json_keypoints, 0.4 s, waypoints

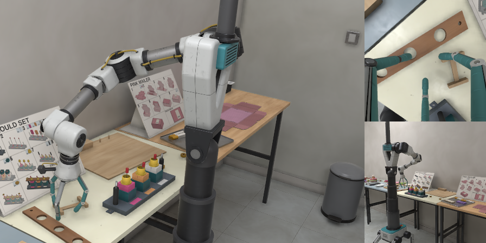R 415 169 857, 16 -6 -99, 23 -97 10, 68, tips 0 -40 199, 35 20 200, -35 21 200. Base. Camera -387 1265 1705, 32 -88 -35, -92 -38 9
{"arm": {"points": [396.6, 175.8, 975.7, 405.1, 211.4, 853.2, 425.7, 125.9, 861.6], "thumb": [0.0, -40.4, 199.5], "index": [35.0, 20.2, 199.8], "middle": [-35.3, 20.5, 199.9]}, "base": [0.0, 0.0, 0.000]}

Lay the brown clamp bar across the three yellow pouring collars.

{"arm": {"points": [408.6, 206.6, 958.2, 419.5, 242.6, 836.0, 439.4, 157.1, 844.5], "thumb": [0.0, -40.6, 199.5], "index": [34.9, 20.7, 199.8], "middle": [-35.1, 20.4, 200.1]}, "base": [0.1, 0.0, 0.000]}
